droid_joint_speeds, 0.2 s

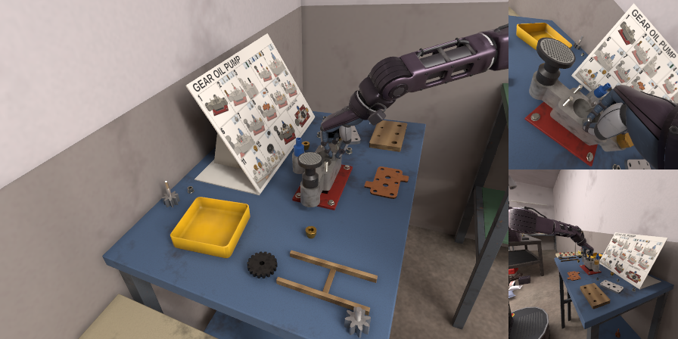R joints 82 70 -93 102 62 -50 43, 533 -315 91, 1 3 -100, 100 0 1, 0, tips 13 30 104, 14 47 105, 6 37 57, -8 35 51, -18 33 47. Torso joints 682. Base. Camera 373 333 518, 41 -71 -57, -90 -43 -10

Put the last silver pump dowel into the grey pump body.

[-0.03, 0.00, -0.01, 0.01, -0.04, 0.02, 0.04, 1.00, 0.000, 0.000, 0.000, 0.000, 0.000, 0.000, 0.000, 0.000, 0.000, 0.000, 0.000, 0.000, 0.000, 0.000, 0.000, 0.000, 0.000, 0.000, 0.00]
